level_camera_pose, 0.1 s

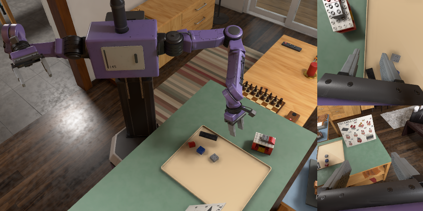R -508 726 815, 48 48 -73, -81 -7 -58, 94. L 320 1102 816, 19 96 -21, -75 1 -66, 48. Camera 2033, -4 74 67, 100 5 0
R373681454548548427419493442094 L580775454519596479425501434048

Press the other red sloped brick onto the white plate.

R373682454 L564781456518594471416500446048
